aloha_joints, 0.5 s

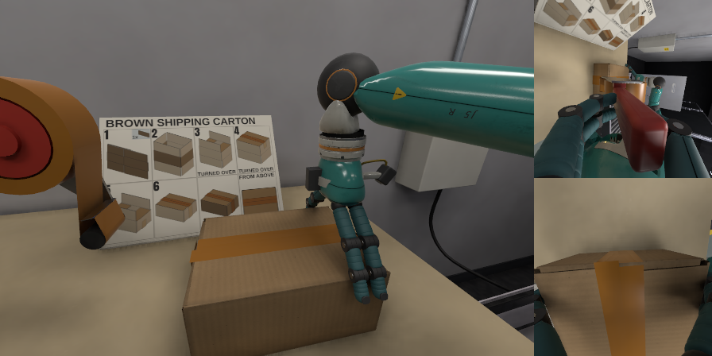R joints 66 34 -51 89 -116 101 50, 480 -104 83, 0 -2 -100, -99 -16 0, 126, tips 0 -100 128, 12 100 130, -12 102 129. L joints 70 115 -79 105 -5 59 -100, 389 351 320, 31 -83 -46, 9 -46 88, 16, tips 0 18 146, 12 -15 146, -12 -16 145. Torso joints 483. Base. Head 0 20. Camera 201 0 300, 94 0 -34, 0 -100 0
[1.229, 1.999, -1.373, 1.840, -0.089, 1.030, -1.744, 0.13, 0.000, 0.018, 0.146, 0.012, -0.015, 0.146, -0.012, -0.016, 0.145, 1.144, 0.585, -0.887, 1.548, -2.020, 1.759, 0.870, 1.00, 0.000, -0.100, 0.128, 0.012, 0.100, 0.130, -0.012, 0.102, 0.129, 0.483, 0.000, 0.000, 0.000, -0.001, 0.350]

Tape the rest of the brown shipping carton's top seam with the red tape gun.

[1.245, 2.007, -1.296, 1.877, -0.246, 1.040, -1.552, 0.01, 0.000, -0.009, 0.132, 0.012, 0.003, 0.140, -0.012, 0.001, 0.139, 1.143, 0.582, -0.891, 1.551, -2.025, 1.754, 0.871, 1.00, 0.000, -0.100, 0.128, 0.012, 0.101, 0.130, -0.012, 0.101, 0.130, 0.483, 0.000, 0.000, 0.000, -0.001, 0.350]
